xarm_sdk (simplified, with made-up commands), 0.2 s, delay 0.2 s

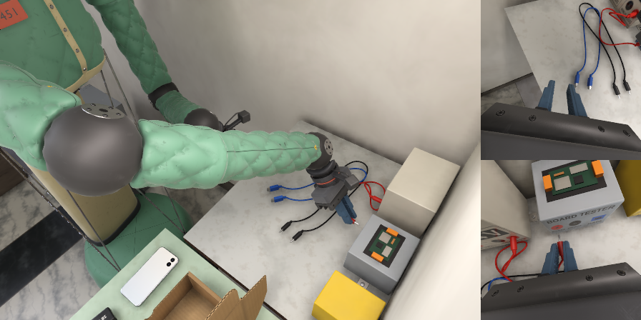R 892 138 50, 57 -8 -82, -14 -99 0, 10. L 601 158 88, 41 41 -82, 71 -71 0, 24. Base. Camera 953 -365 810, -40 53 -75, 85 52 -9
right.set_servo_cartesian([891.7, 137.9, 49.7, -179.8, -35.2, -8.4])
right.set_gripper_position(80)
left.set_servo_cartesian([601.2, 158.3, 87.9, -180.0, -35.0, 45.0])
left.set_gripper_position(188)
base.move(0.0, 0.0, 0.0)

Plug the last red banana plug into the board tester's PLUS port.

right.set_servo_cartesian([901.2, 136.6, 50.7, -179.9, -35.3, -8.5])
right.set_gripper_position(0)
